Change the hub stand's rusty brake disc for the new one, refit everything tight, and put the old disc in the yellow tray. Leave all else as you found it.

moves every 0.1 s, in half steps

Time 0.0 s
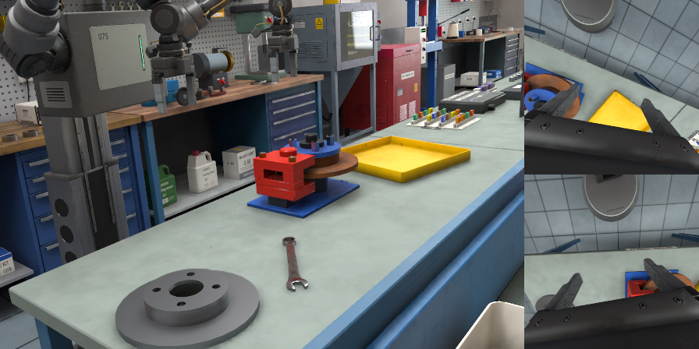C517 R444553576500600500549500587110e412448534 L515548654500600500550500587110e499465712

hold
B504500504
B514500514
B528501527
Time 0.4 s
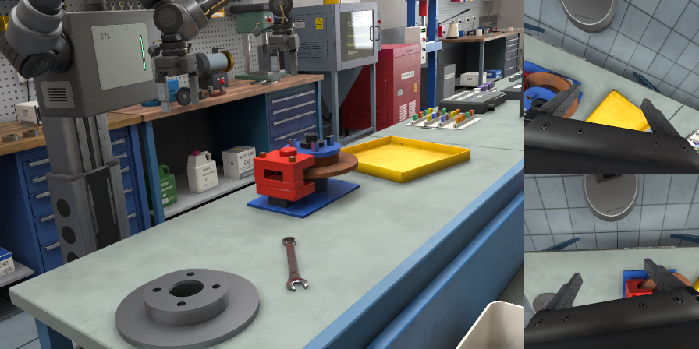C517 R448552577501600500547499588110e416448533 L517547656501600500547500588110e500465713

L508504499 B540501539
L513508500 B550502548
R510504500 B558503556
L503502502 B561503559
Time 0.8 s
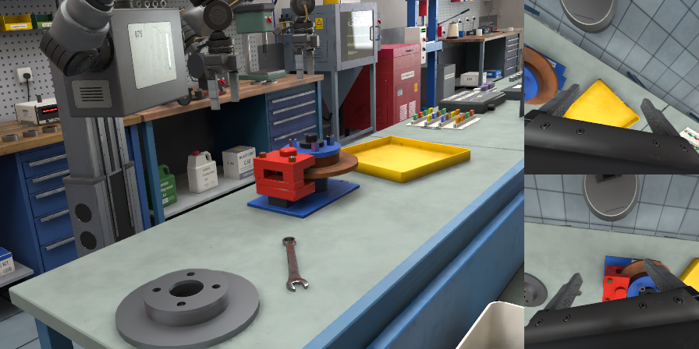C517 R479553579500600500533499594110e450448532 L535548668500600500533500594110e507465721

R499498504 B561503558
B556503554
B550502548
B540502538
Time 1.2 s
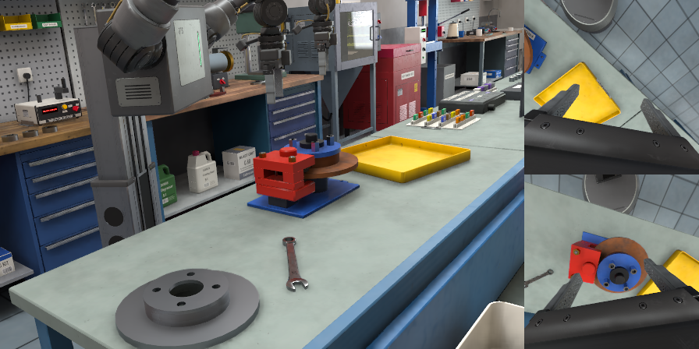C517 R509553587500600500518500598110e489448536 L550548684500600500518500598110e515465732

B527501526
R491498498 B513501513
R488496496 L491494495 B503501497
R488496496 B499501484
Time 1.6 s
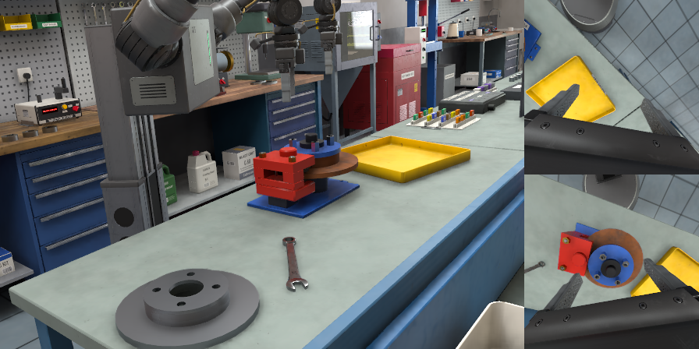C517 R514553588500600500515500599110e500448537 L553548686500600500516500599110e517465735

B499501470
B500501457
R505502497 L508502496 B500501445
B500501437
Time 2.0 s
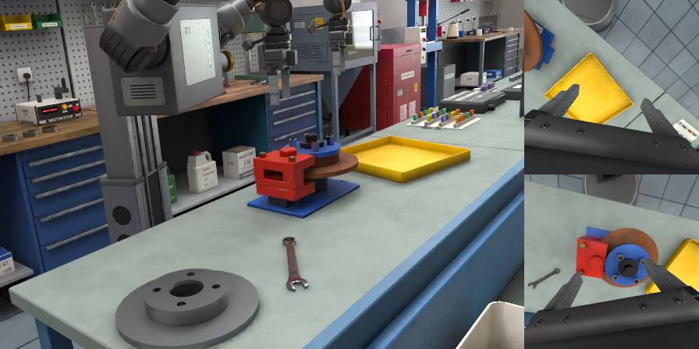C517 R508553576500600500529500596110e489448529 L561548667500600500529500596110e530465723

B500501430
R494498498 B500501426
B500501426
L498500499 B501501429
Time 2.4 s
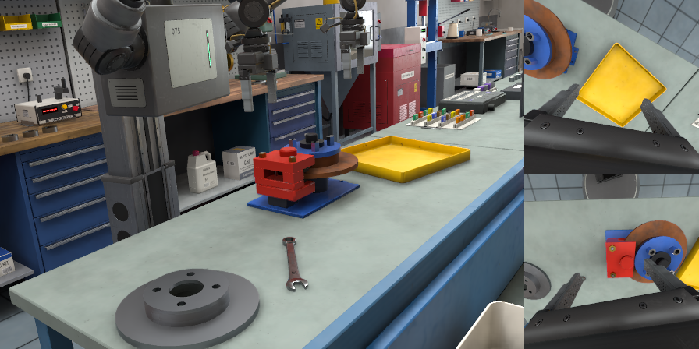C517 R495553558500600500549499587110e467448517 L567547635500600500550500587110e549465697

B501501435
B500501442
L500500503 B500501452
B501501465
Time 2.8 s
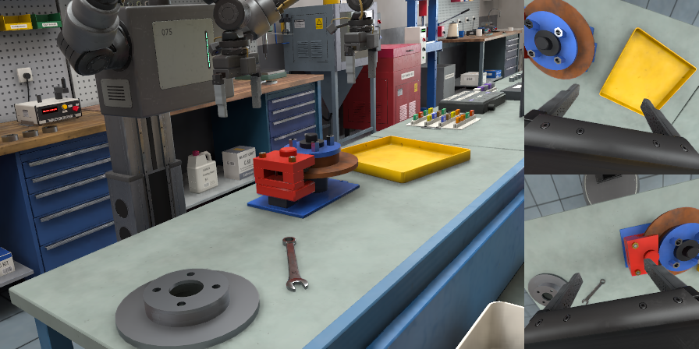C517 R483553547500600500563499578110e447448511 L567548612500600500563500578110e560465673

B501501479
R503500502 L502500504 B500501491
L503502505
R502500504
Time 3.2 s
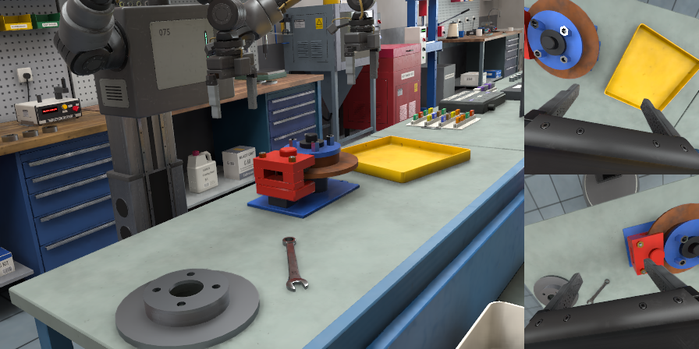C517 R482553546500600500565500576110e443448510 L567548609500600500565500576110e562465668

hold
hold
hold
hold
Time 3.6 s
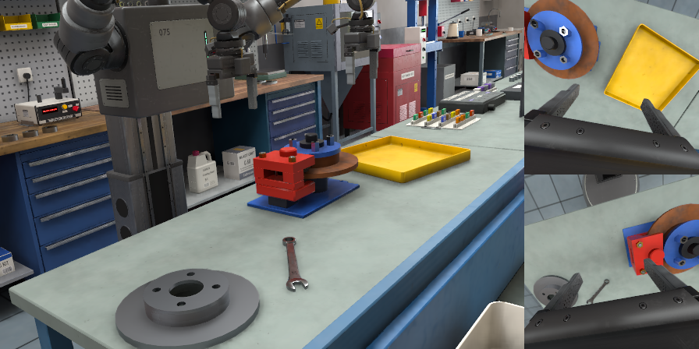C517 R482553546500600500565500576110e443448510 L567548609500600500565500576110e562465669

hold
B500500500
R500504500 L500504500
R500516500e500518500 L500516500e500518500
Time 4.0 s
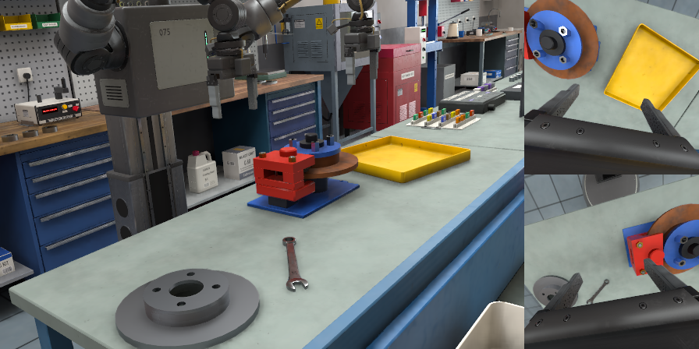C517 R482553546500600500565500576110e443448510 L567549609500600500565500576110e562465668

R498534499e499534502 L500532500e499534502
R500546500e500544500 L500546500e500546500
R500554500e507550498 L500554500e504550498
R500548500e504546498 L500548500e503546500
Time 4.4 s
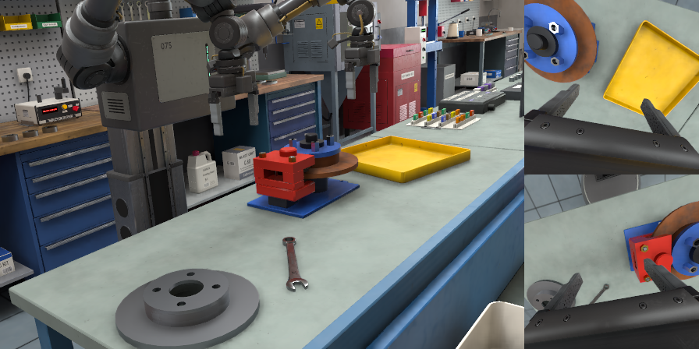C517 R482564546500600500565500576110e444457510 L567559609500600500565500576110e563475668

R500540500e500540500 L500542500e500540500
R500536500e499538502 L498538499e500538500
R500538500e500540500 L497538500e500540500
R500538500e497540500 L500536500e500538500
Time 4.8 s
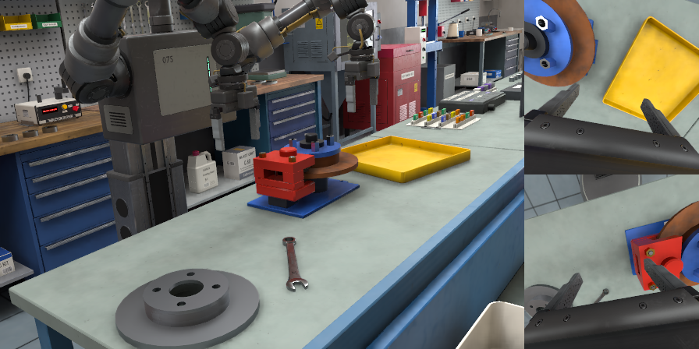C517 R482572546500600500565500576110e444466510 L567568609500600500565500576110e563483668

R500530500e492534501 L500530500e496534502
R500514500e492518501 L500516500e496520502
hold
hold
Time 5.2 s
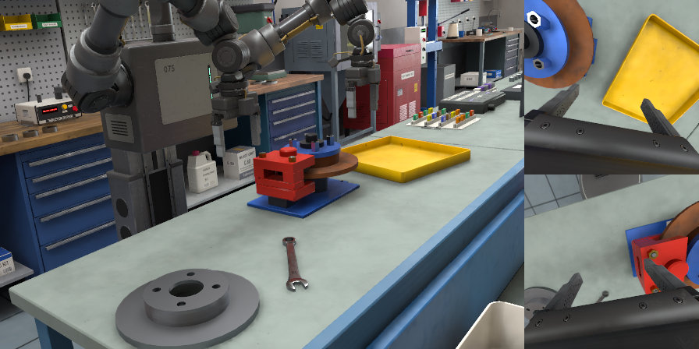C517 R482575546501600500565500576110e443471510 L567570609500600500565500576110e562488669

hold
hold
R497502488500508500500 L492498494500510500500
R491502473500520500500 L481496488500522500500
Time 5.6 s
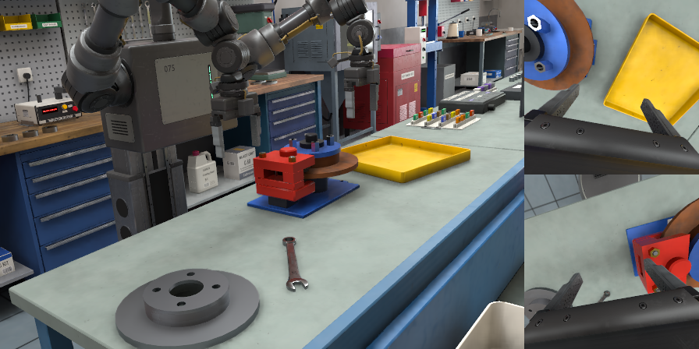C517 R482575544500600500568500573110e443471509 L566570608500600500569500572110e562488668

R485508448500540500500 L461490475500542500500
R481516427500554500500 L444488464500560500500
R482530422500562500500 L430484453500578500500e484472452
R483540431500560500500 L421484448500590500500e478466444
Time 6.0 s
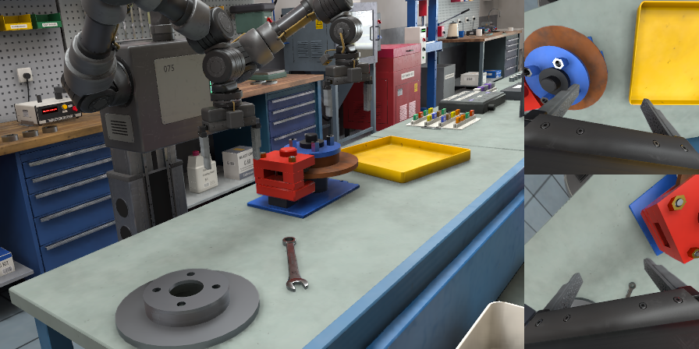C517 R478580530500600500591500540110e436475500 L553567600500600500595500531110e560484661

R487536452499546502500 L417482448500594500500
R494524472499528502500 L417482448500594500500
R499512489498512499500 L421482451499590502500
R500504497498504499500 L428484456500584503500e470474444
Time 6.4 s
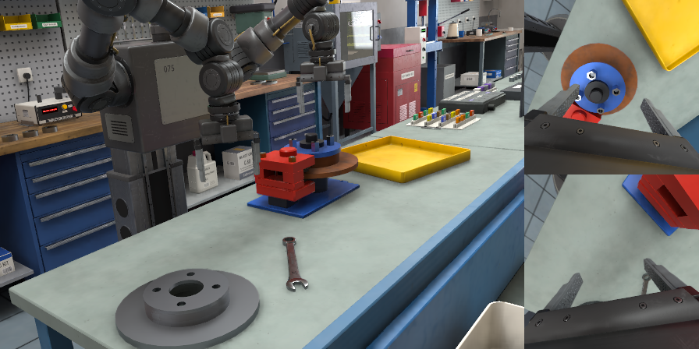C517 R477585524500600500597500523110e435480495 L536564588500600500593500463110e555477647

L442488464500566500500e473478453
L458494472500548500500e479486466
L477506484499528502500
L489514494499512502500
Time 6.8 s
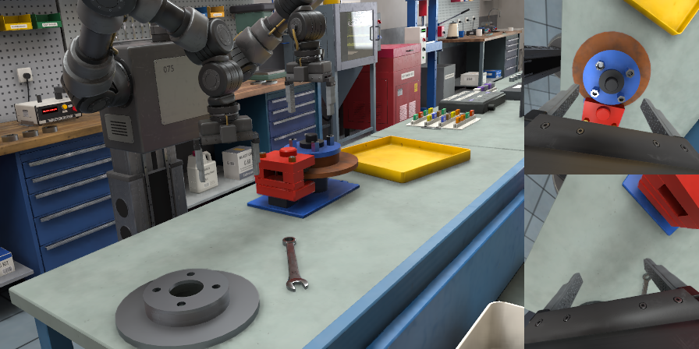C517 R477585524500600500597500523110e435480495 L528564583500600500577500436110e550474639

L497514500
L500510500500500500500
L500506500
L500504500
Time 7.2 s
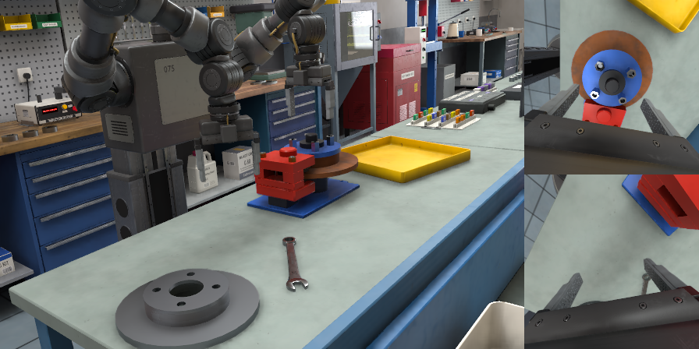C517 R477585524500600500597500523110e435480495 L528565583500600500577500436110e551476638

L500502500
hold
hold
L500514500500500500460
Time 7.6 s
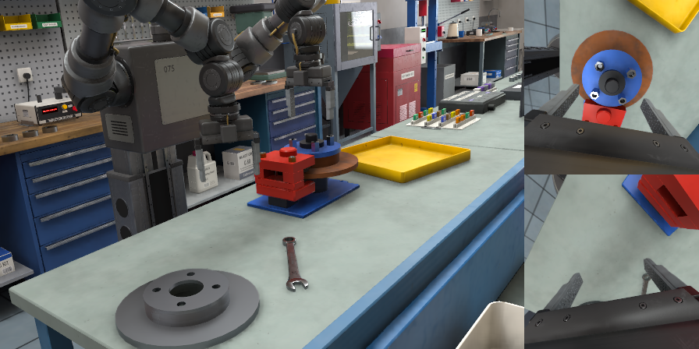C517 R477585524500600500597500523110e435480495 L528566583500600500577500436110e551476638

L500526497500500500460
L500536497500500500460
R500500500 L501540498500500500460
L502542501500500500460
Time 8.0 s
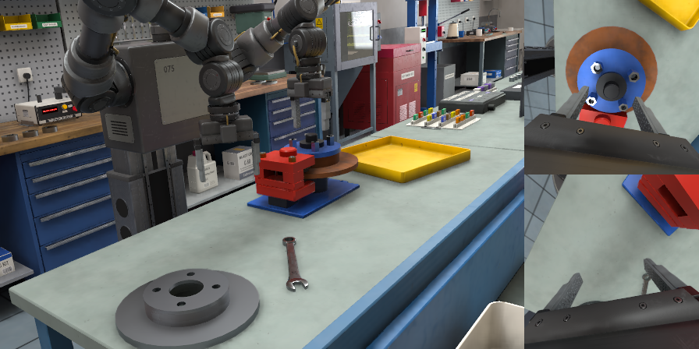C517 R477585524500600500597500523110e435480495 L528574583500600500577500436072e553480635

L499538502500500500468
L499534502
L500528500
L500516500
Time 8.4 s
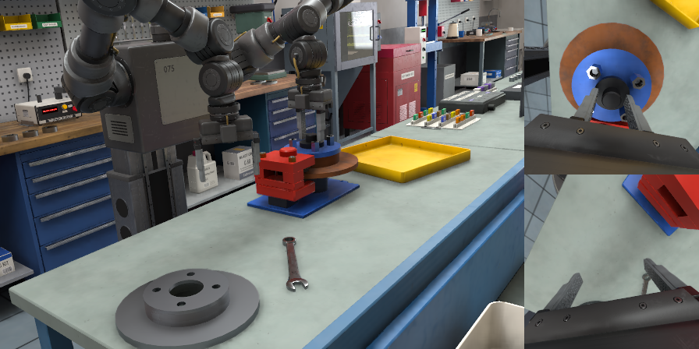C517 R477585524500600500597500523110e435480495 L528581583500600500577500436047e556485632

hold
hold
L500498500500500500475
hold
hold
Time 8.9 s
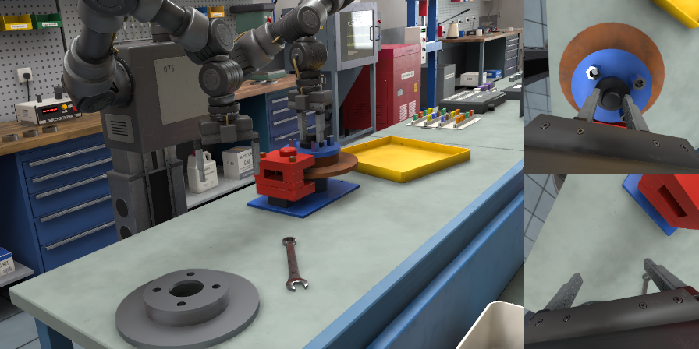C517 R477585524500600500597500523110e435480495 L528581583500600500577500436034e556486632

hold
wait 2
L500494500
L500488500
L500482500e492482507
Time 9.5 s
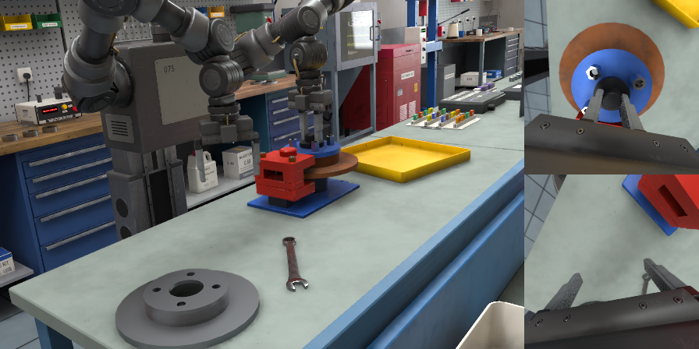C517 R477585524500600500597500523110e435480495 L528580583500600500577500436031e556485632

L500480500
L497484500
L500482500
L500484500
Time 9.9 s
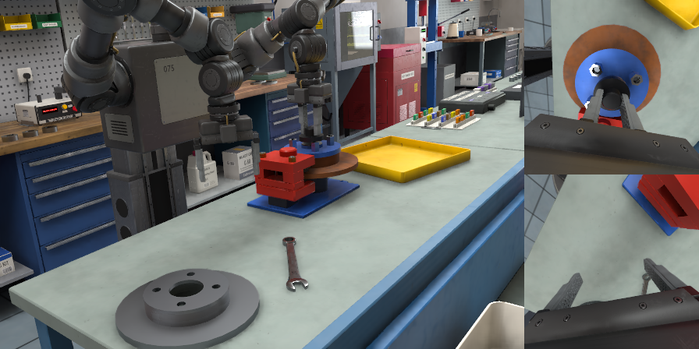C517 R477585524500600500597500523110e435480495 L528576583500600500577500436031e554482634

L500488500
L500492500
hold
hold
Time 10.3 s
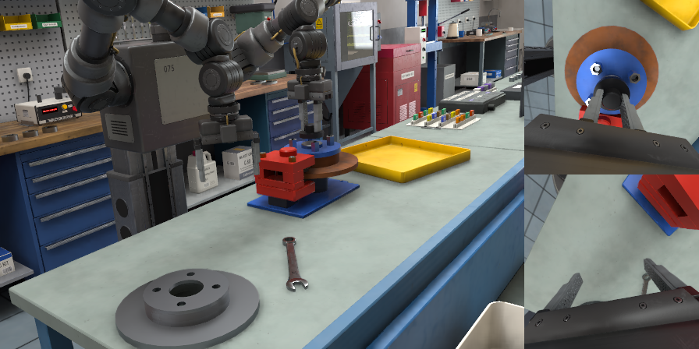C517 R477585524500600500597500523110e435480495 L528574583500600500577500436031e554481634

hold
L503488500500502500500
L508476499500506500500
L524478496500520500500
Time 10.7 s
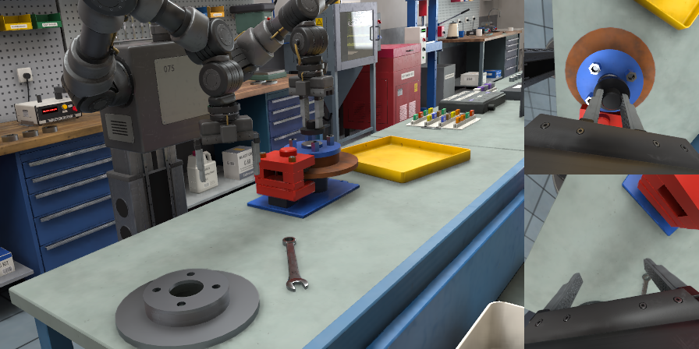C517 R477585524500600500597500523110e435480495 L529571582500600500574500433031e553480636

L545488492500534500500
L572496485500552500500
L594500480500568500500e505504507
L600508479498578499500e501504498
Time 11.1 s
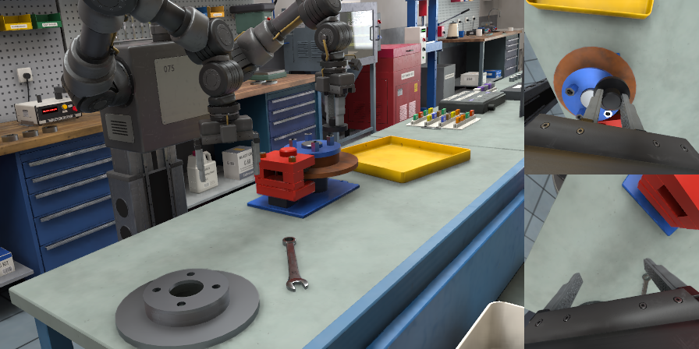C517 R477585524500600500597500523110e435480495 L546571579499600500539501408031e554480638

L597516480498580499500e503510490
L586538481500582497500e513528480
L576560484500582497500e527552478
L567580486498580499500e534572479
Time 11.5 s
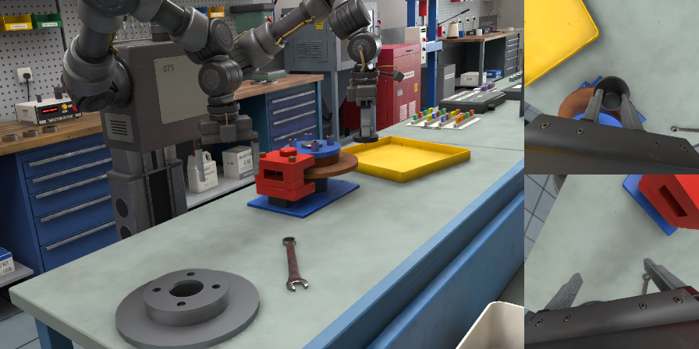C517 R477585524500600500597500523110e435480495 L564580575499600501480500402031e557487634

L563592488498582499500e533580480
L560596488498582499500e528582477
L554592489498578499500e523580474
L544586489498568499500e516572477
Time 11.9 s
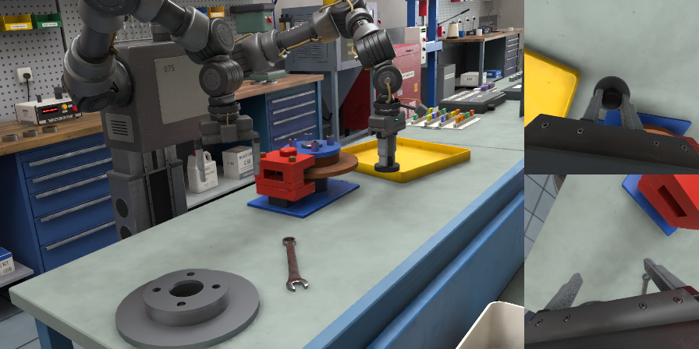C517 R477585524500600500597500523110e435480495 L576600573499600500429500430031e563504629

L535580491500554497500e512566481
L519564495498532499500e508552486
L507546498500514500500e505534491
L500526500
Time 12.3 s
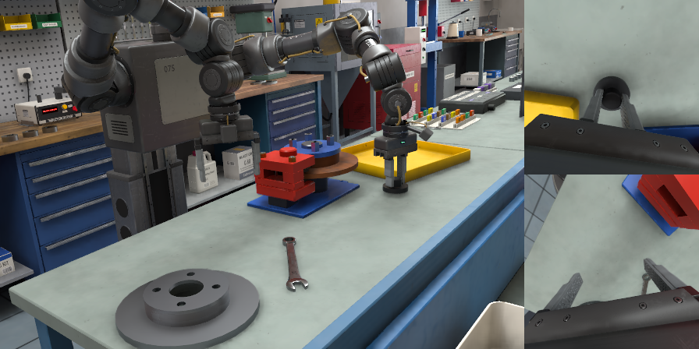C517 R477585524500600500597500523110e435480495 L580613572500600501416500446031e565515626

L498512499
L498506499
L500504500500500500516
hold
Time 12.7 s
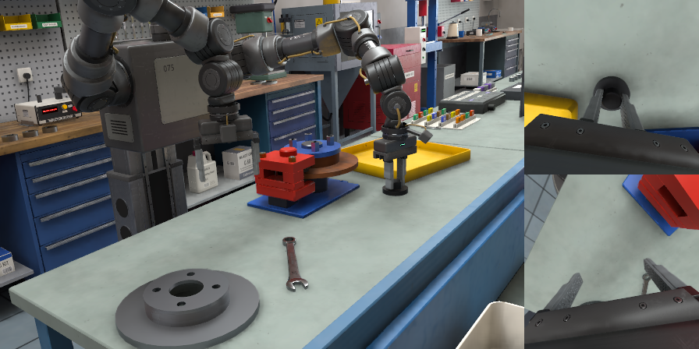C517 R477585524500600500597500523110e435480495 L580614572500600501416500446037e565516625

hold
hold
hold
hold
L500486500
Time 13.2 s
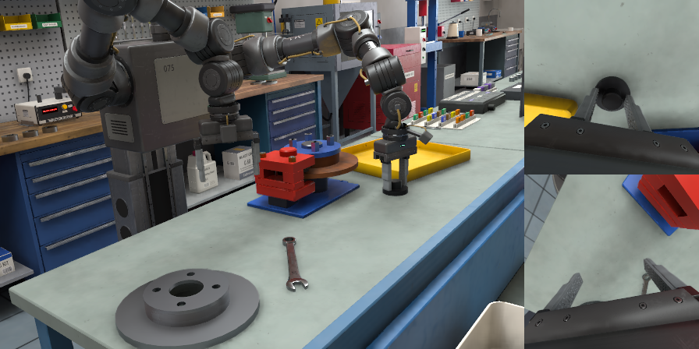C517 R477585524500600500597500523110e435480495 L580614572500600501416500446047e565516625

L497470500
L493446502498510499500
L486428505500524500487
L473422509500548500500
